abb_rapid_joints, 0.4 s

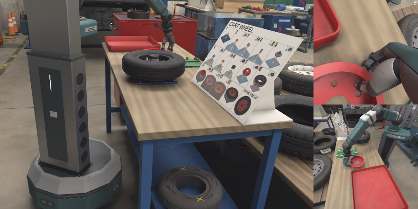R joints 33 68 62 38 0, 607 -332 824, -36 23 -91, 76 -49 -42, 17, tips 15 30 124, 24 63 125, 7 63 125. Torso joints 684. Base. Camera -1268 -971 1261, 87 31 -39, 36 -93 5
MoveAbsJ [32.6,67.8,62.2,37.9,0.0], vmax, fine, tool0;
g_MoveTo 17.5;
Set_thumb [15.4,30.1,124.1];
Set_index [23.7,62.6,125.3];
Set_middle [6.9,62.7,125.3];
Set_torso [683.8];
Set_base [0.0,0.0,0.0];

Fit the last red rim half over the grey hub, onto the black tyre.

MoveAbsJ [32.5,68.2,62.1,37.7,0.1], vmax, fine, tool0;
g_MoveTo 4.6;
Set_thumb [15.4,35.8,124.2];
Set_index [23.7,54.4,125.4];
Set_middle [6.9,54.5,125.3];
